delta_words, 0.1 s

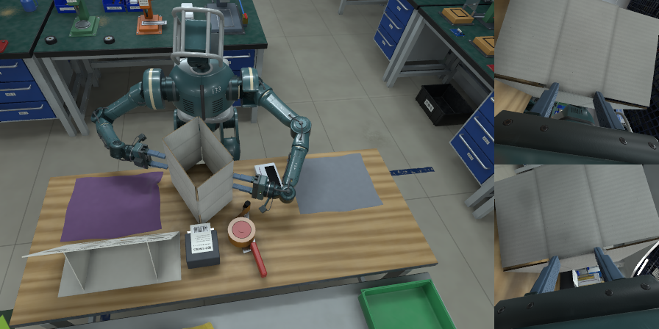R -289 1024 801, 97 1 -25, 1 -100 0, 60. L 10 1022 710, -96 0 26, 0 -100 -1, 60. Base. Camera 1167, 4 79 61, 100 -5 0

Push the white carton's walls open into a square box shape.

R left 4 L right 4 near 4 cw 1 B500500500
